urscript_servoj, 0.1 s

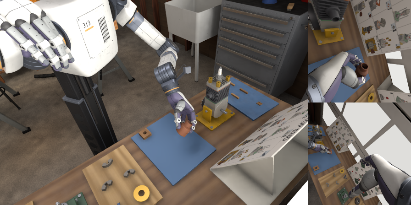R joints 51 117 2 129 -60 86 -145, 292 -344 495, 0 0 -100, 100 0 0, 96, tips 15 -12 123, 21 106 124, 4 106 125, -13 107 122, -28 104 102. L joints 39 17 -66 106 19 -63 152, 511 -127 112, 22 -92 -31, -61 -38 69, 34, tips 15 -22 124, 25 -71 125, 5 -71 125, -10 -42 56, -22 -42 51. Torso joints 802. Base. Camera 659 -577 668, -37 65 -67, 91 41 -10
servoj([0.8884, 2.0337, 0.0329, 2.2496, -1.0404, 1.5064, -2.5290]) # right
rq_move(0) # right
set_thumb([0.015, -0.012, 0.123]) # right
set_index([0.021, 0.106, 0.124]) # right
set_middle([0.004, 0.106, 0.125]) # right
set_ring([-0.013, 0.107, 0.122]) # right
set_little([-0.028, 0.104, 0.102]) # right
servoj([0.6758, 0.2962, -1.1520, 1.8542, 0.3366, -1.0944, 2.6442]) # left
rq_move(165) # left
set_thumb([0.015, -0.022, 0.124]) # left
set_index([0.025, -0.071, 0.125]) # left
set_middle([0.005, -0.071, 0.125]) # left
set_ring([-0.010, -0.042, 0.056]) # left
set_little([-0.022, -0.042, 0.051]) # left
set_torso([0.802])
set_base([0.000, 0.000, 0.0000])

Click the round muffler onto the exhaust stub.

servoj([0.8847, 2.0359, 0.0371, 2.2478, -1.0386, 1.5066, -2.5296]) # right
servoj([0.6128, 0.3239, -1.0074, 1.8913, 0.5008, -1.1414, 2.6762]) # left
rq_move(204) # left
set_thumb([0.021, -0.069, 0.102]) # left
set_index([0.021, -0.045, 0.116]) # left
set_middle([0.005, -0.048, 0.115]) # left
set_ring([-0.011, -0.042, 0.057]) # left
set_little([-0.021, -0.042, 0.051]) # left
set_base([0.000, 0.000, -0.0003])
